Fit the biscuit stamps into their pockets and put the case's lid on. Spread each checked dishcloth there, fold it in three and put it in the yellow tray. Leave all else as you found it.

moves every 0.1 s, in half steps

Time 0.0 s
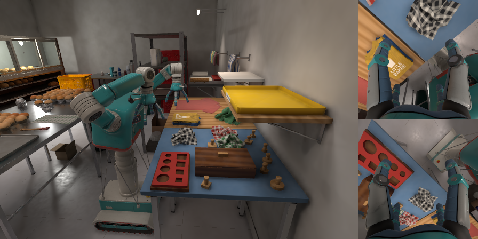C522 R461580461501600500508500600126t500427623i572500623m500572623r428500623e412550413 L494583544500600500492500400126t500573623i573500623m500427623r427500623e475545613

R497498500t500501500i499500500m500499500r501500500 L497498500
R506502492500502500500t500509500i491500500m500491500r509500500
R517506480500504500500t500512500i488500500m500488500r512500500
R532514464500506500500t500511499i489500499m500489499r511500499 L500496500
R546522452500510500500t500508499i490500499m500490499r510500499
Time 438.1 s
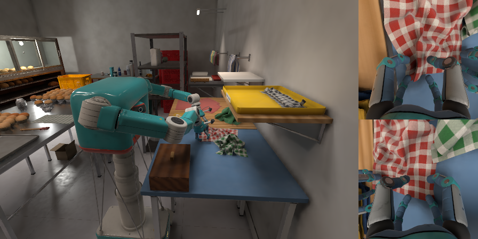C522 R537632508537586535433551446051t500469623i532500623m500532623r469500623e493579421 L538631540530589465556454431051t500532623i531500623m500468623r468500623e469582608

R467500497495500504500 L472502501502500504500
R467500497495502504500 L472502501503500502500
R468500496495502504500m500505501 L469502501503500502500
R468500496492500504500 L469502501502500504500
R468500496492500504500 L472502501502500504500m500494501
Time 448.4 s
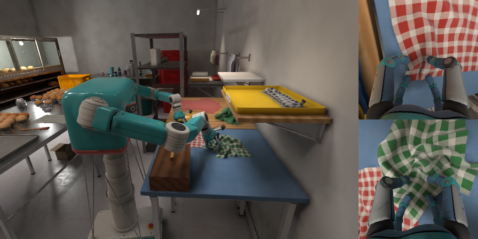C522 R550632480545586525435551444049t500469623i532500623m500530623r469500623e495577402 L502632538522594474559466427051t500532623i531500623m500468623r468500623e442585607

R501502486
R500500477498500499500 Lm500494502
R499500472497500498500m500504501
R500500470
R500500470497502500500m500505501
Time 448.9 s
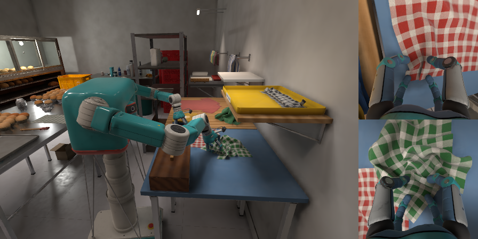C522 R550632473546586524435551443047t500469623i532500623m500529622r469500623e495577397 L502632538522594474559466427050t500532623i531500623m500468623r468500623e442585607

R499502469497502500500m500506501
R499502469
R500502467497500498500m500507501
R501502468m500508502
R501502468498502499500m500509502
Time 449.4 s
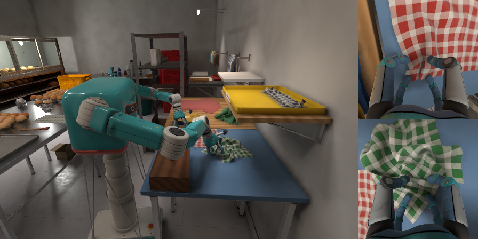C522 R551633465547586521435550442047t500469623i532500623m500528622r469500623e494577390 L502632538522594474559466427050t500532623i531500623m500468623r468500623e442585607

R500502467497502500500
R500502467m500510503
R499502469498500499500m500510503
R500504467497500498500m500511503
R500504467
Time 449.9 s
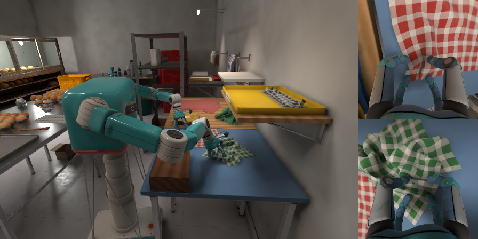C522 R551632456548586519435549442047t500469623i532500623m500529623r469500623e493576383 L502632538522594474559466427050t500532623i531500623m500468623r468500623e442585607

R500504467497502500500m500512502
R500504470
R499502474498500499500m500512502
R500502480m500513502 Lm500493501
R500504487498500499500
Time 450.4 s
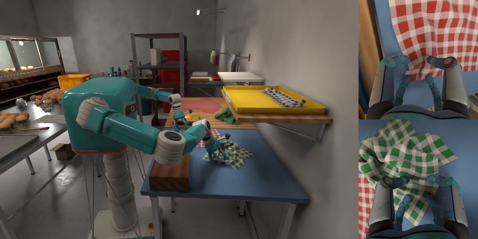C522 R551632450549586517435549441049t500469623i532500623m500531623r469500623e491575378 L502632538522594474559466427050t500532623i531500623m500468623r468500623e442585607

hold
R498504499
hold
hold
hold
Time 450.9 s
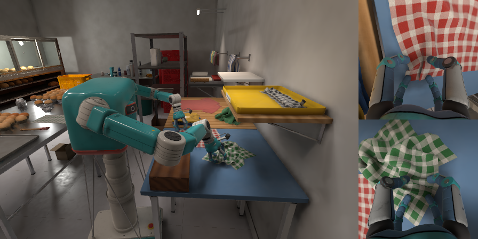C522 R551632450549586517435548441050t500469623i532500623m500531623r469500623e491575378 L502632538522594474559466427051t500532623i531500623m500468623r468500623e442586607

Rm500512503
R500494500
R498482503502500501500
R494470511502498504500
R489452524504498505500m500505500
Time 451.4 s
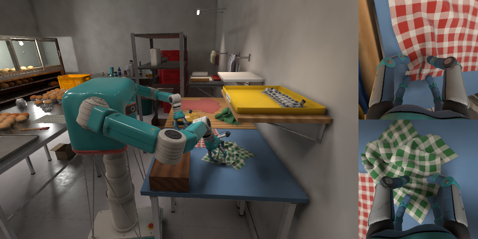C522 R550628451547587518434548441060t500469623i532500623m500542626r469500623e492573378 L502632538522594474559466427051t500532623i531500623m500468623r468500623e442586607

R484440538504498505500m500494498 Lm500494502
R478452556504498508500m500490498
R472468569504498508500m500491498
R470476573502498507500
R468478571502498507500
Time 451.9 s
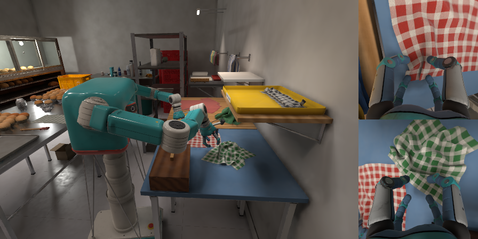C522 R544618468540589522432545442051t500469623i532500623m500533623r469500623e496569388 L502632538522594474559466427051t500532623i531500623m500468623r468500623e442585607

R465480569504498508500
R457484563504500508500
R443496549500500507500 Lm500494501
R432508536500498507500
R428514528500498507500
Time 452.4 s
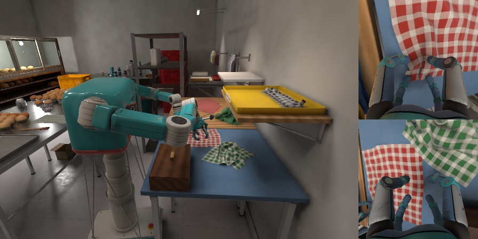C522 R529617482534591523430541442050t500469623i532500623m500532623r469500623e497570399 L502632538522594474559466427051t500532623i531500623m500468623r468500623e442585607

R424516528498500506500
R424516528498500506500
R425514526498500506500 Lm500495502
R424514528498500509500
R427518527500500507500
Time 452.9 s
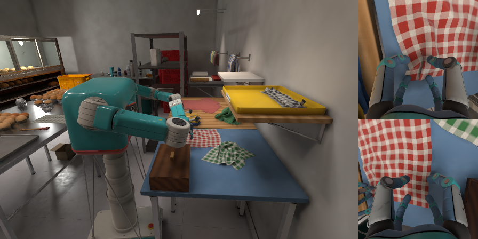C522 R508622490528594522427535441050t500469623i532500623m500532623r469500623e496574405 L502632538522594474559466427051t500532623i531500623m500468623r468500623e442585607

R433532522499498504500
R442542517
R463542509
R482534504
R494518501
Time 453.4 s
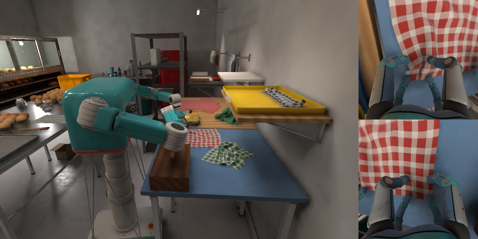C522 R497633493526594522427534440050t500469623i532500623m500532623r469500623e494581410 L502632538522594474559466427050t500532623i531500623m500468623r468500623e442585607

hold
hold
Lm500494501
hold
R500498500
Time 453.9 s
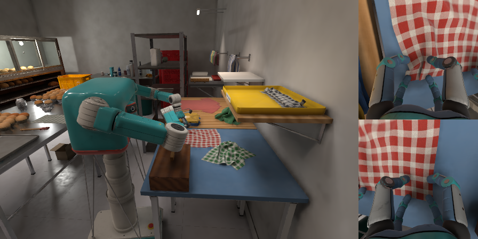C522 R498633493526594522427534440050t500469623i532500623m500532623r469500623e494582410 L502632538522594474559466427051t500532623i531500623m500468623r468500623e442585607

R498500499
R498502499
hold
R499502502
L500500500
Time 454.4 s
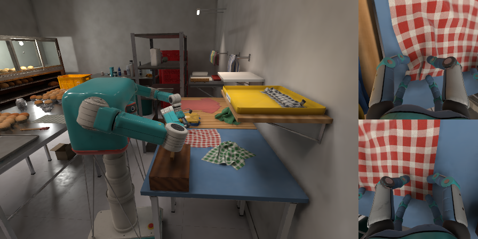C522 R498633493526594522427534440049t500469623i532500623m500530622r469500623e494582410 L502632538522594474559466427051t500532623i531500623m500468623r468500623e442585607

hold
Rm500502501
L498500499500500500500
R500500500m500503501 Lm500495501
Rm500503502
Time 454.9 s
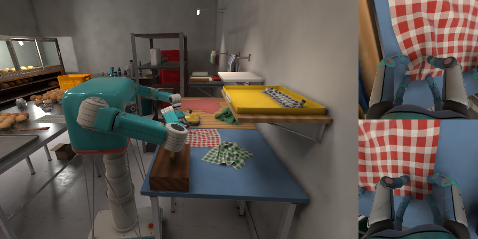C522 R498633493526594522427534440048t500469623i532500623m500530622r469500623e494582410 L502632538522594474559466427051t500532623i531500623m500468623r468500623e442585607

Rm500504502
hold
R496502499 L496500499
R490502497499502502500 L490502500500500503500
R481500496m500505501 L482502501
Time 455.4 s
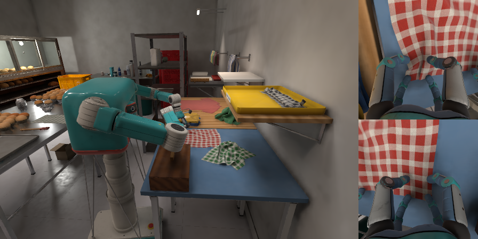C522 R496633493526594521427533441047t500469623i532500623m500529623r469500623e493582410 L501632538521594474560467427050t500532623i531500623m500468623r468500623e442585607

R474500495499500502500m500506501 L473500502503500502500
R470502493498500503500m500507501 L469500501505500504500m500495502
R470502493498500503500 L467500500
R469500494498500503500 L468500499503500502500
R468502493496500502500m500507502 L469500501505500504500
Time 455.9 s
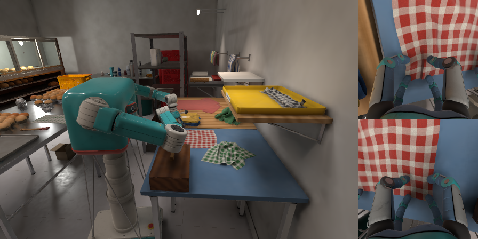C522 R489633491523595519426530440049t500469623i532500623m500531623r469500623e493583411 L493633538518596478560471426051t500532623i531500623m500468623r468500623e440585608

R469502491496500502500 L469502501505500504500
R470502493498500503500 L470502500502500504500
R469502494498500503500m500507502 L469500501502500504500
R469502494498500503500 L469500501505500504500m500495501
R468500493498500503500m500508502 L467500500505500504500
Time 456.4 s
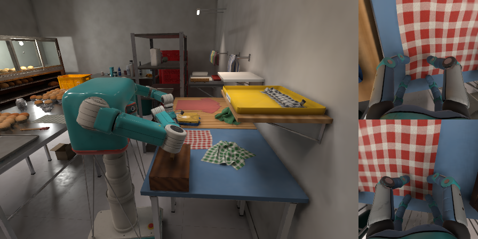C522 R481634490521596517425527439049t500469623i532500623m500531623r469500623e492585412 L485633539515597481561476425051t500532623i531500623m500468624r468500623e438584610

R469500491498500503500 L468500499503500502500
R472502494498500503500 L472500501503500502500
R480502497 L479500501502500504500
R487500498499500502500m500507501 L487500500
hold
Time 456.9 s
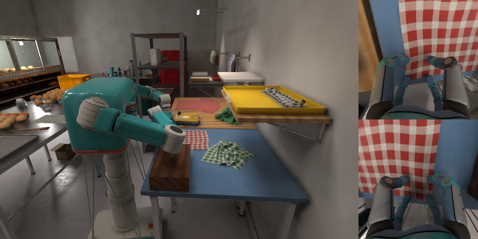C522 R476634488519597515425524439050t500469623i532500623m500532623r469500623e492586413 L479633539513598483562479424051t500532623i531500623m500468624r468500623e436584610

L497500500m500497500
hold
Rt500501500m500505501 Lm500498500r501500500
R498490499t500505500i495500500m500496500r505500500 L500488500t500496500i496500500m500504500r505500500
R501474498m500495500 L503472500
R518460499499500502500t500501500i499500500m500497499r501500500 L518460499503500500500t500496500i496500500m500505500
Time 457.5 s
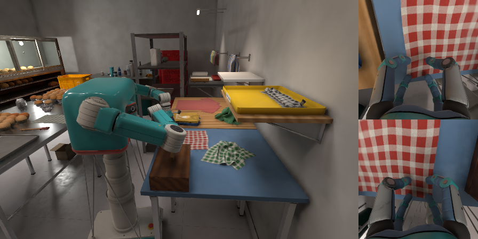C522 R476630488518597515425524439044t500473623i528500623m500530624r472500623e492585413 L480630539512598484562479424045t500528623i528500623m500471623r472500623e437583610

R538454499494500505500t500507497i491500497m500489496r509500497 L541454496508500503500t500497499i495500499m500505499r506500498
R557460498490500510500t500501500i499500500m500497500r501500500 L562460494510500507500t500490497i486500495m500514495r515500495
R567470498490500513500 L571470496511500508500t500497499i496500499m500504499r504500499
R570476500490500513500 L572476494511500508500t500502502i504500502m500497502r495500502
R568476499490500513500 L572478494511500508500t500505502
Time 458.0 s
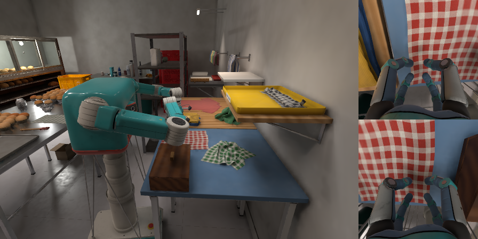C522 R493622488508599507423510437039t500474623i527500623m500526623r474500623e495576412 L497621538505600493563491423036t500525623i524500622m500476623r477500622e453579602

R570478498489500512500 L574480496511500508500
R572482497489500512500 L575484494512500507500m500498500
R571494499493500510500 L573494493509500504500
R571506499 L572506494
R572512497 L572512494502500501500
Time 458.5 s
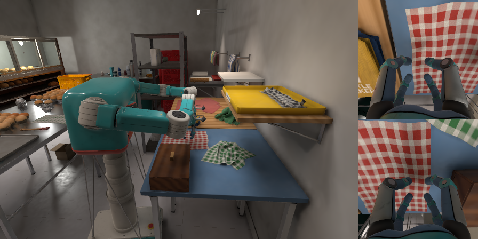C522 R513621487500600500422500437039t500474623i527500623m500526623r474500623e496570416 L518620536500600500563500423040t500527623i527500623m500473623r473500623e467576589

R572516494 L569516495
R572520494 L570518493
R571520496 L569518495500500497500
R560516498 L561516496
R547510498 L545510497
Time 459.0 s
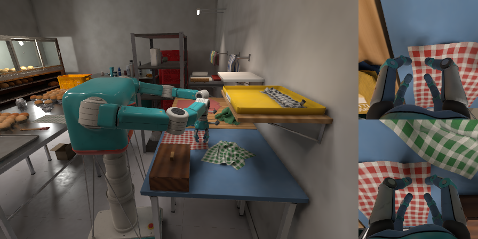C522 R532626485500600500422500437039t500474623i527500623m500526623r474500623e495569422 L537626535500600500563500422040t500527623i527500623m500473623r473500623e476575576

R528506496 L527506498
R508500499 L508500499
R500498500
hold
hold
R498502499500498500500 L497502500500498500500
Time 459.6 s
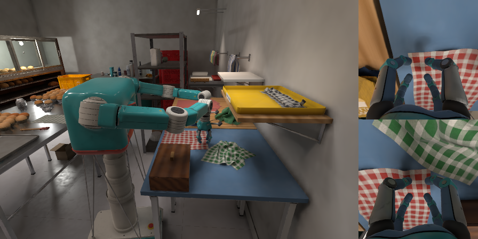C522 R534627485500600500422500437039t500474623i527500623m500526623r474500623e495569424 L539626535500600500563500422040t500527623i527500623m500473623r473500623e477575573

R498508499500496500500 L496508499500496500500
R499518502500494500500 L495518496500494500500
R500526500500492500500 L495526496500490500500
R500526500500492500500 L494526498500490500500
R498520499 L494520498500492500500
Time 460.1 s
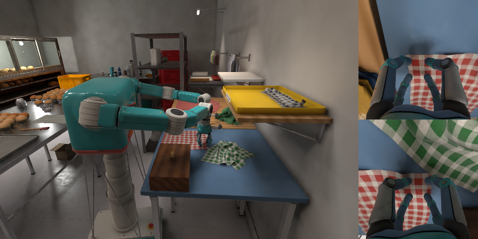C522 R535633485500600500426500432039t500474623i527500623m500526623r474500623e494572426 L538632534500600500568500427040t500527623i527500623m500473623r473500623e477578573

R498510499500498500500 L497510498
hold
hold
hold
R497500500 L497498500
R497502500 L497502500
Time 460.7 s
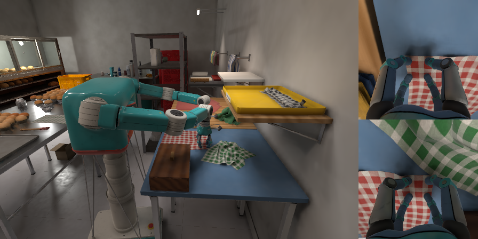C522 R535635485500600500427500432039t500474623i527500623m500526623r474500623e493573426 L538634534500600500570500428040t500527623i527500623m500473623r473500623e476578572

R497504500 L497504500
R500504500 L498504499
R500504500 L497506500
R498506499t500499500 L499508502
Rm500501500
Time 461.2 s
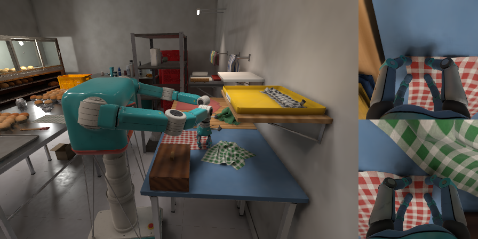C522 R534636485500600500427500432039t500474623i527500623m500526623r474500623e493573426 L538635534500600500570500428040t500526623i526500623m500473623r473500623e476579572

hold
R500506500
hold
Ri500500501 Lr501500500
Rt500504500i496500500m500496500r504500500 L498508499t500496500i495500500m500504500r505500500
R498506503 L497508498
R496504505t500504500i496500500r504500500 L494506498t500496500m500504500r505500500
R494504505t500504500i496500500m500496500r504500500 L492506497t500496500i496500500m500504500r505500500
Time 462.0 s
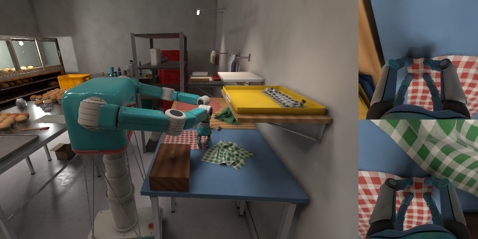C522 R535636486500600500427500432032t500478623i523500623m500523623r477500623e493573427 L538635533501600500570500428033t500522623i522500623m500477623r478500623e476579572

R494504505t500504501r504500501 L492506497t500496500i496500500m500504500r505500500
R494504505t500504501i496500501m500497501r504500501 L492506497t500496500i496500500m500504500r504500500
R494506505t500504501m500496501r504500501 L492506497t500496500i496500500m500504500r504500500
R494506505t500505500i496500500m500496500r505500500 L494506498t500496501i496500501m500504501r504500501
R494506505t500505500i495500500m500495500r506500500 L494506498t500496501i496500501m500504501r504500501
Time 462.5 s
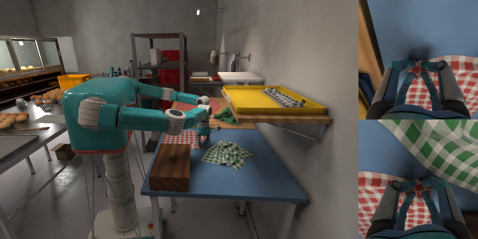C522 R534636487500600500427500432021t500485623i519500623m500518623r483500623e493573428 L536635532501600500570500428021t500516623i517500623m500482623r484500623e476579573

R494506505t500505500i495500500m500495500r506500500 L494506498t500496500i496500500m500504500r504500500
R495504504t500505500i495500500m500495500r505500500 L492508497t500495500i495500500m500505500r505500500
R495504504t500505500i495500500m500495500r506500500 L492508497t500495500i495500500m500505500r505500500
R495506504t500505500i495500500m500495500r506500500 Lt500496500i495500500m500505500r505500500
Rt500506500i494500500m500494500r506500500 Lt500495500i495500500m500505500r505500500
